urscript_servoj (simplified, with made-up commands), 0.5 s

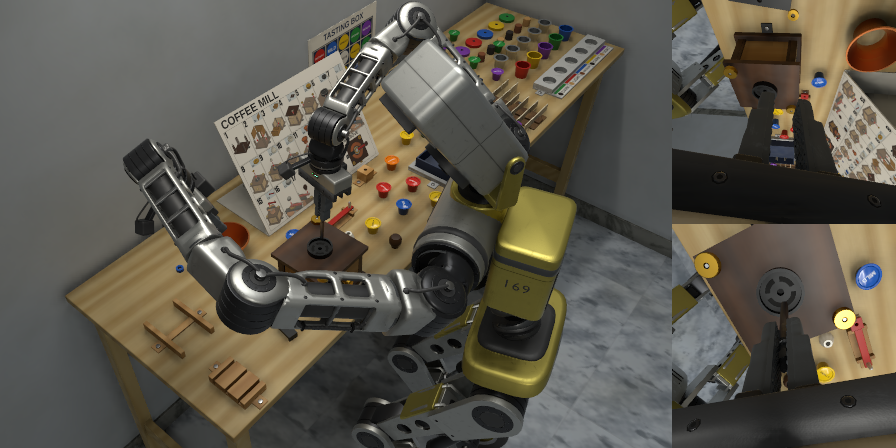R joints 129 16 -110 110 -58 68 18, 346 2 203, 4 6 -100, 90 -43 0, 7. L joints 117 41 -102 72 -45 99 96, 471 194 291, -22 -39 -89, 87 -49 0, 17. Torso joints 320. Base. Camera -89 894 1140, 30 -65 -70, -91 -41 0
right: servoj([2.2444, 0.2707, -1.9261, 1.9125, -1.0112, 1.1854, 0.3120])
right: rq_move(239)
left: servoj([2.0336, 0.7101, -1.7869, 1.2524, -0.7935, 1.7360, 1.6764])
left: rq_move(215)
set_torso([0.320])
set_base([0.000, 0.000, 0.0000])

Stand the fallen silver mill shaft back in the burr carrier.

right: servoj([2.2310, 0.2356, -1.9363, 1.8959, -1.0030, 1.2076, 0.3147])
right: rq_move(255)
left: servoj([2.2258, 0.7885, -1.8827, 1.4833, -1.1231, 1.7722, 1.7209])
set_base([0.000, 0.000, -0.0004])
